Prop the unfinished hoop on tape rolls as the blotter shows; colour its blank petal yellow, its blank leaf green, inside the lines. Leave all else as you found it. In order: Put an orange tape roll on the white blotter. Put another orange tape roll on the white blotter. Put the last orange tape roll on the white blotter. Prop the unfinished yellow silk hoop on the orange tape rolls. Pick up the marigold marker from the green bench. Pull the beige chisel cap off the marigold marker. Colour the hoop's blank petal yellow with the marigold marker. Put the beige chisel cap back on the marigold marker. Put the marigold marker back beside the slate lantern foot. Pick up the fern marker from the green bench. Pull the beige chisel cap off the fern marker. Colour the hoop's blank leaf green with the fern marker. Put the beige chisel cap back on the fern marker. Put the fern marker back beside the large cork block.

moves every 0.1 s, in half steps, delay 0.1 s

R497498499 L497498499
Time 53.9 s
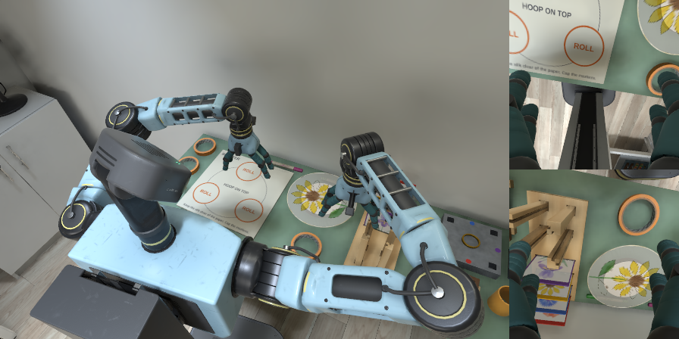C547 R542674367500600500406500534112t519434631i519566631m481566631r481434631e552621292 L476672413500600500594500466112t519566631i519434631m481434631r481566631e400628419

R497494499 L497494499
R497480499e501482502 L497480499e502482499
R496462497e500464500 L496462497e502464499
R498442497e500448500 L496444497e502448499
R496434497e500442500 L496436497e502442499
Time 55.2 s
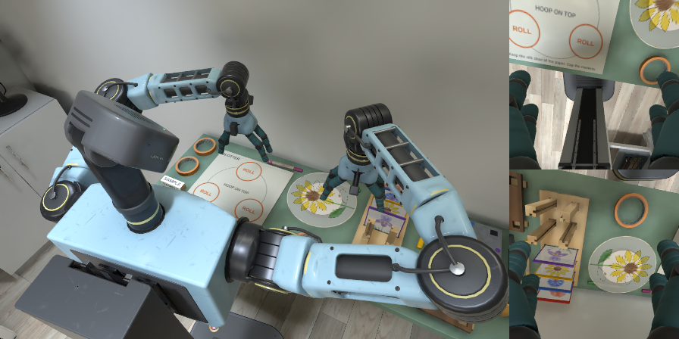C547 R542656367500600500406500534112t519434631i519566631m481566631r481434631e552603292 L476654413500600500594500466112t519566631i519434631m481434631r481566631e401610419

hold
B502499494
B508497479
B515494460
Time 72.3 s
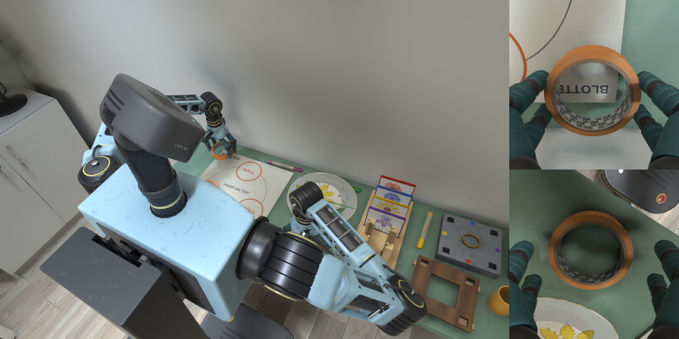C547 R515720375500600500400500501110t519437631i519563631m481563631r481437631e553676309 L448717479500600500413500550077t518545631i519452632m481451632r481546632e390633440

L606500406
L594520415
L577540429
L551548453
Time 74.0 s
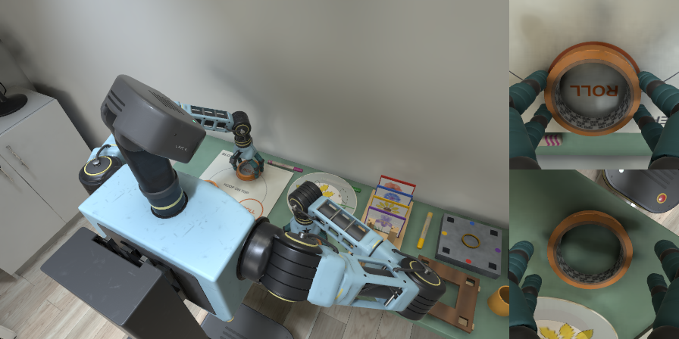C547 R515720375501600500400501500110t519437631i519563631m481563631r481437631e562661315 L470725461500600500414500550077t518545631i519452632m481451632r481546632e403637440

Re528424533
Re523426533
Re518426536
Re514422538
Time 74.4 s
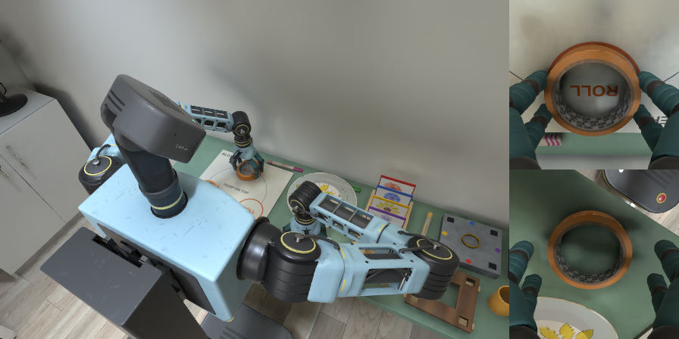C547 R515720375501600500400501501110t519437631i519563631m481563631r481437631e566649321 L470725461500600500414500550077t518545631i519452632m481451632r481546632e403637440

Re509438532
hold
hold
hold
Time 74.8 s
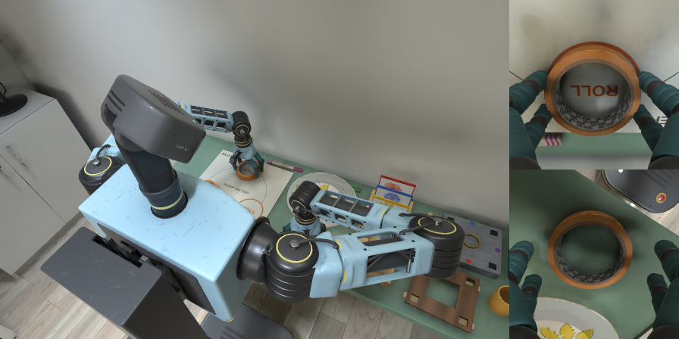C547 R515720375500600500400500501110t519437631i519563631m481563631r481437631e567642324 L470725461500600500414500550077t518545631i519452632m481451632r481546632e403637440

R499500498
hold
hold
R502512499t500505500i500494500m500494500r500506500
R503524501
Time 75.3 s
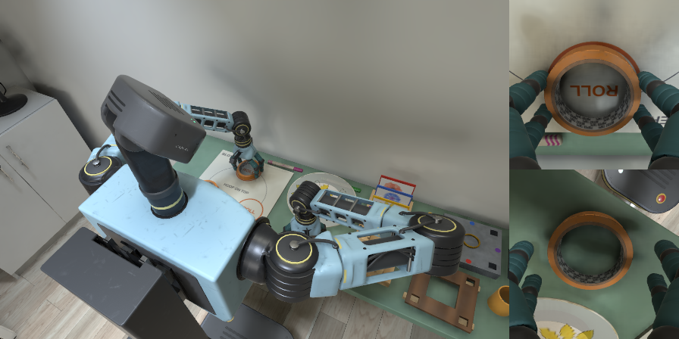C547 R515720375500600500400500501108t519438631i519562631m481562631r481438631e567642324 L470725461500600500414500550077t518545631i519452632m481451632r481546632e403637440

R504534500t500504500i500494500m500494500r500506500
R502534499t500504500i500495500m500495500r500505500
R499526498t500504500i500495500m500495500r500506500
R499516498t500504500i500495500m500495500r500505500
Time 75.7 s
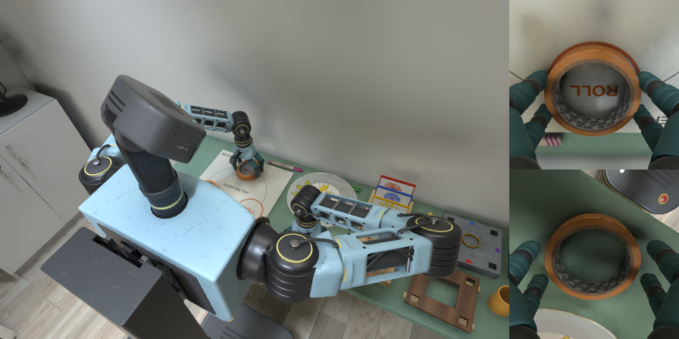C547 R516726375500600500400500501094t519444631i519555631m481555631r481445631e567644325 L470725461500600500414500550077t518545631i519452632m481451632r481546632e403637440

R499508498t500504499i500495500m500495500r500505500
Rt500504499i500494500m500494500r500506500
Rt500504500i500494500m500499500r500501500
Rt500506500i500499500
Rt500505501i500494501m500493501r500508501
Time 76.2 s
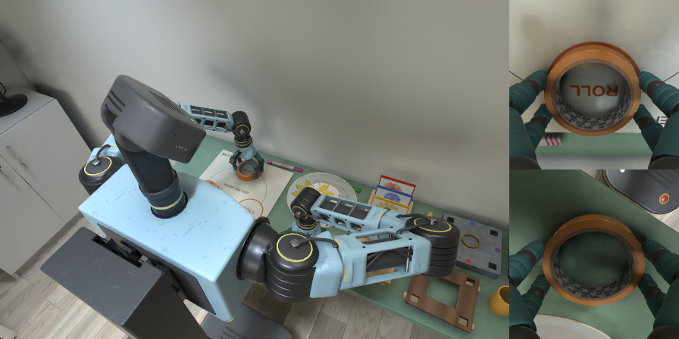C547 R516727375500600500400500501084t519450631i519550631m481551631r481449631e567644325 L470725461500600500414500550077t518545631i519452632m481451632r481546632e403637440

Rt500509501i500485501m500484501r500517501
Rt500514501i500476500m500475500r500524500
Ri500476500m500475500r500524500
Rt500514500
hold
R498486501m500479499
R497462499m500479499e504476500
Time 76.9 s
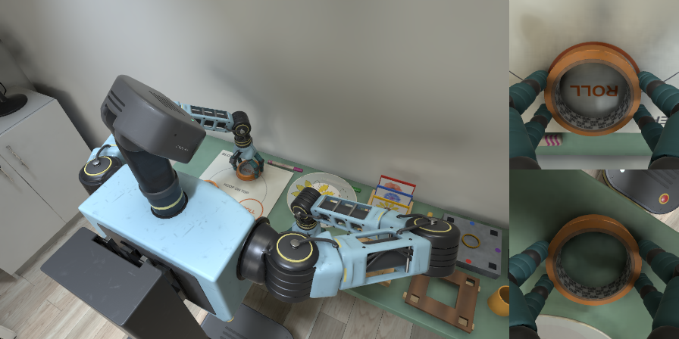C547 R516727375500600500400500501077t519453631i519546632m481547632r481452631e567644325 L470725461500600500414500550077t518545631i519452632m481451632r481546632e403637440

R482444513e501476518
R456442536e493482552
R429456561e475498594
R411474578e459506619
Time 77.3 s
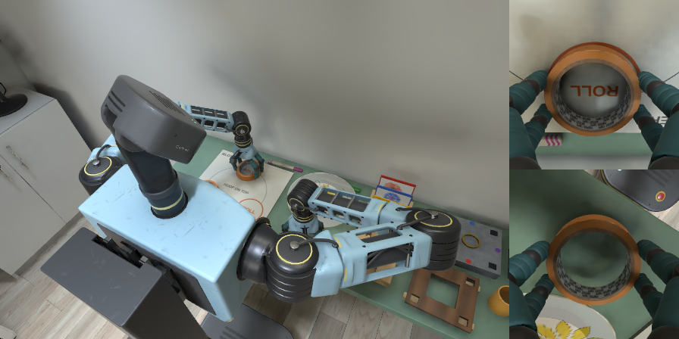C547 R511718379500600500400500501076t519453631i519546632m481547632r481452631e566641331 L470725461500600500414500550077t518545631i519452632m481451632r481546632e403637440

R398488585
R393494587
R393498587
R393498587
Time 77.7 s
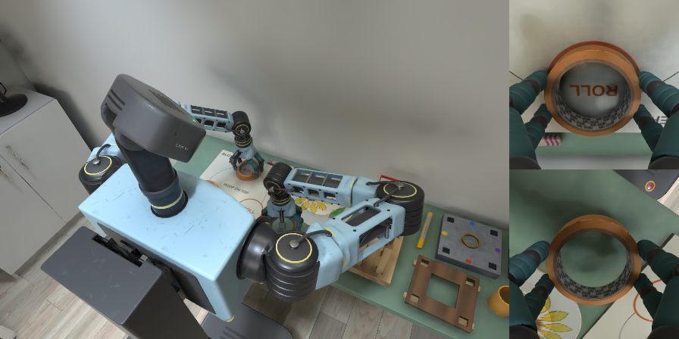C547 R495717393501600499400501501076t519453631i519546632m481547632r481453631e555644352 L470725461500600500414500550077t518545631i519452632m481451632r481546632e403637440

R394498589
R394500589
R400512584
R414534571
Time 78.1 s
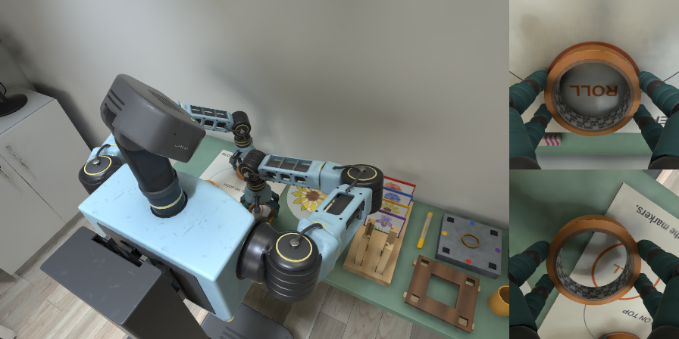C547 R478717407501600499400501501076t519453631i519546632m481547632r481453631e540647366 L470725461500600500414500550077t518545631i519452632m481451632r481546632e403637440

R435546552
R464546529
R486534512
hold
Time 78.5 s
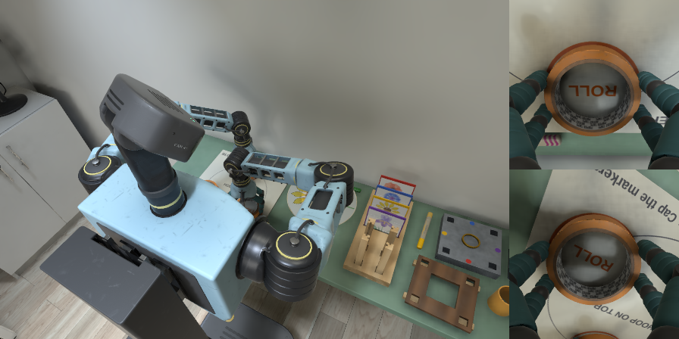C547 R469724414501600499400501501076t519453631i519546632m481547632r481453632e530651371 L469725461500600500414500550077t518545631i519452632m481451632r481546632e403637440

hold
R501502497
hold
hold
Rt500506500i500490500m500490500r500511500 Lt500495500i500510500m500508500r500492500
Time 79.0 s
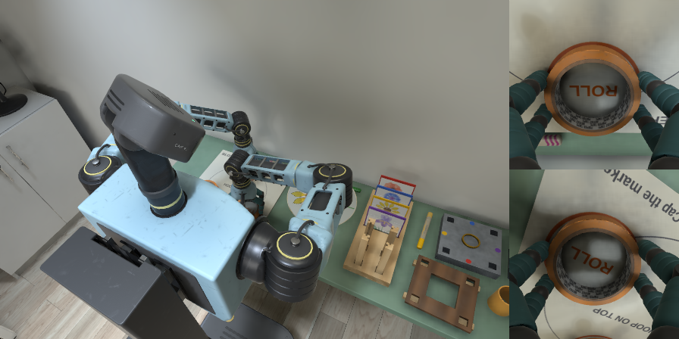C547 R469725414500600500400500501077t519453631i519546632m481547631r481452631e530652371 L470725461500600500414500550078t518546631i519452631m481451632r481546632e403637440

Rt500501500i500501500m500501500r500501500 Lt500499500i500499500m500499500r500499500
Rt500498500i500502500m500502500r500498500 Lt500502500i500498500m500498500r500502500
Rt500496500i500504500m500504500r500496500 Lt500504500i500496500m500496500r500504500
Rt500490500i500508500m500508500r500491500 Lt500511500i500492500m500492500r500509500
Rt500490500i500509500m500509500r500490500 Lt500512500i500491500m500490500r500511500
R501500497t500494500i500507500m500505500r500495500 Lt500507500i500496500m500494499r500506499
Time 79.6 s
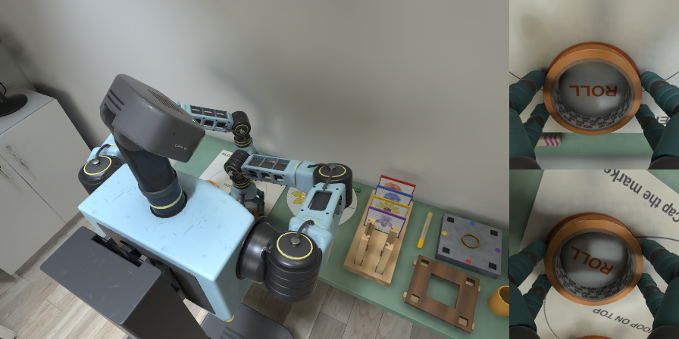C547 R469725414500600500400500501091t519446631i519553632m481554631r481446631e530652371 L470725461500600500414500550092t518554631i519445632m481444632r481553632e403637440

Rt500499500i500503500 Lt500501500m500501499
hold
hold
R503484498e504488503
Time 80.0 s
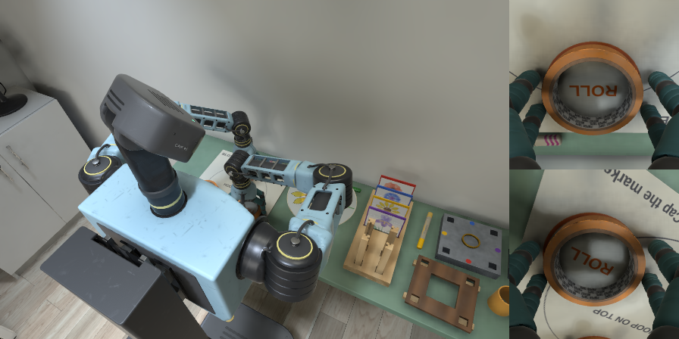C547 R469725414500600500400500501099t519443631i519557632m481557631r481443631e530652371 L470725461500600500414500550098t518557631i519443631m481443631r481557631e403637440

R506458499e513474502
R533444498501504502500 L501486497
R576448496502508503500 L503464496e498476501
R618466494501514506500 L519448485499502498500e510472501
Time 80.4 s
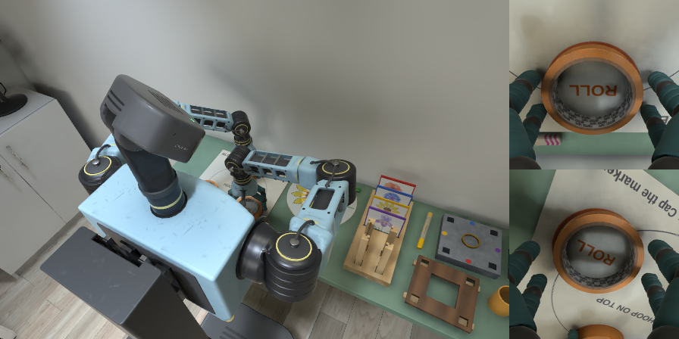C547 R474719414500600500400500502099t519443631i519557632m481557631r481443631e535648370 L470723461501600500414501550098t518557631i519443631m481443631r481557631e403636440

R645482492501516506500 L549450468498506497500
R655492491501518506500 L579462449495508496500
R655496491501518506500 L598478438495510496500
R656498493501520506500 L604490432494510494500
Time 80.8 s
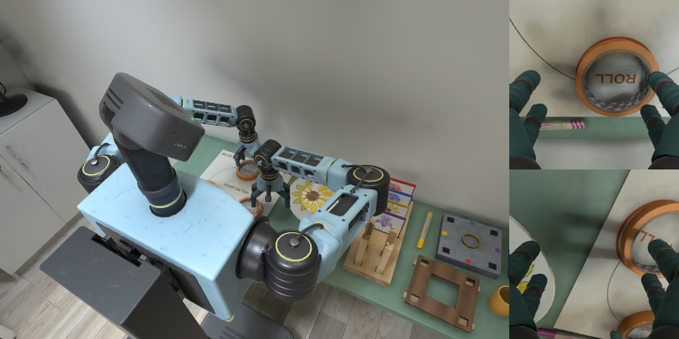C547 R497716414496600501401496511099t519443631i519557632m481557631r481443631e550645358 L480717455502600498415503553098t518557631i519443631m481443631r481557631e409633439

R656498493501520506500 L608496430495512491500
R656498493501520506500 L608496430495512491500
R655498491501518506500 L608496430495512491500
R654498492501518506500 L608496430495510491500
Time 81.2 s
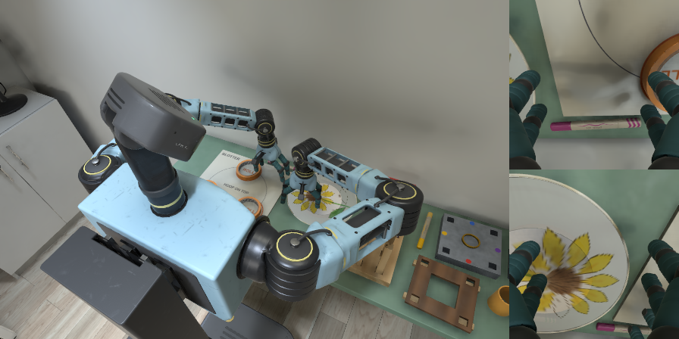C547 R522716413492600503403491522099t519443631i519557632m481557631r481443631e560644345 L497716445506600495419508558098t518557631i519443631m481443631r481557631e422636435

R654496492501518506500 L608498430495510491500
R643498493501518506500 L600498437495510491500
R625496494501516506500 L586498445496510493500
R591498495502512503500 L563496458
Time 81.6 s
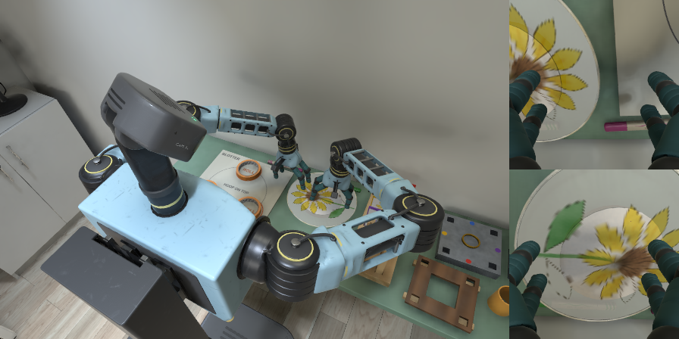C547 R545716412487599504406487531099t519443631i519557632m481557631r481443631e564643336 L514716435509599492423512563098t518557631i519443631m481443631r481557631e436639428

R553498496 L534498474500504496500
hold
hold
hold
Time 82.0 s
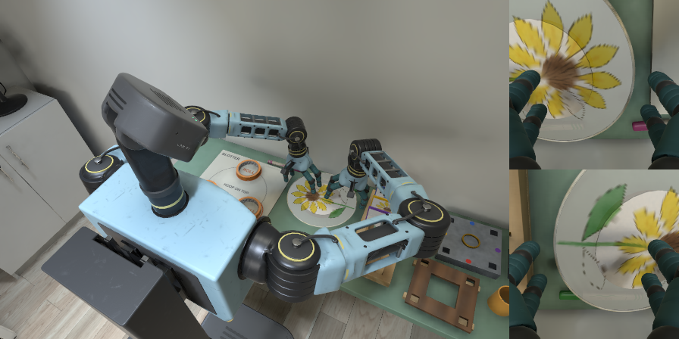C547 R552716412487599505407486534099t519443631i519557632m481557631r481443631e564643335 L519716432510599491424514564098t518557631i519443631m481443631r481557631e440640425

L497498499
hold
R496498500
R496496500
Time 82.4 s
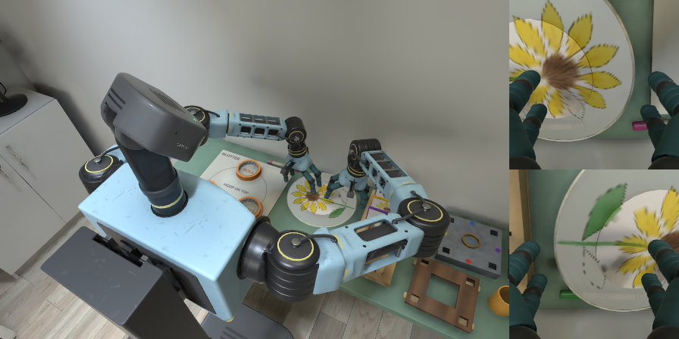C547 R552716412487599505407486534099t519443631i519557632m481557631r481443631e564643335 L519716432511599491424514564098t518557631i519443631m481443631r481557631e440640425

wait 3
R497498499
hold
R497502499t500503500i500497500m500497500r500503500 L497502499t500497500i500503500m500503500r500497500
R499516503t500504501i500495501m500495501r500505501 L498514501t500496501i500505501m500506501r500494501
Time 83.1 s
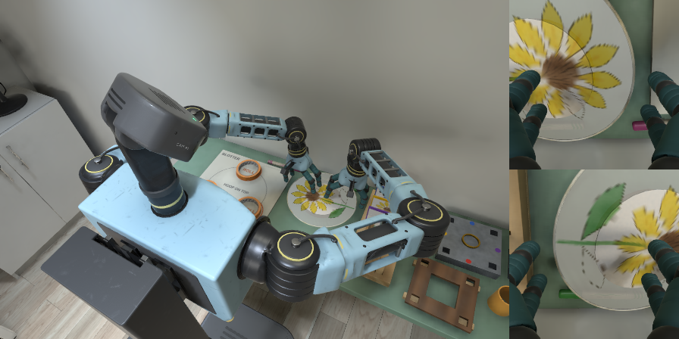C547 R552716412487599505407486534098t519443631i519557632m481557631r481443631e564643335 L519716432511599491424514564098t518557631i519443631m481443631r481557631e440640425

R500532504t500503500i500497500m500497500r500503500 L498530505t500498500i500503500m500502500r500498500
R500542504t500504501i500494501m500494501r500506501 L498542505499500498500t500496501i500506501m500507501r500493501
R499544503502500503500t500500499i500500499m500500499r500500499 L497546504497500495500t500501500i500498500m500499500r500501500
R496534500502500508500t500504500i500494500m500494500r500506500 L497534499493500492500t500501499i500499499
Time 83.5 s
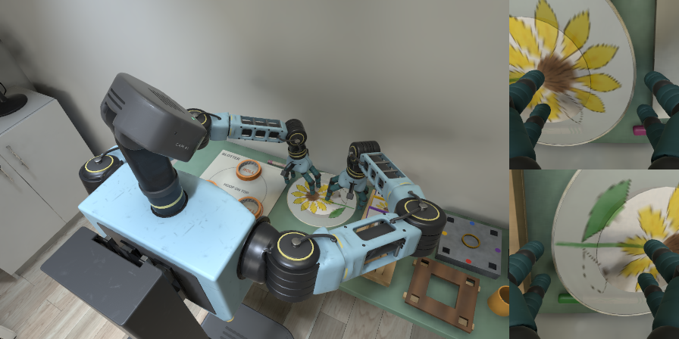C547 R553721413487599505407486534089t519447632i519552632m481552632r481448632e563645336 L519720433511599491424514564089t518553632i519448632m481448632r481551632e441644424

R494518501505500513500t500498499i500502499m500502499r500498499 L500520496491500489500
R488506502506500515500 L505506493490500487500
R484496504507500517500 L508498489489500485500
R486496503t500499500 L507494492491500489500
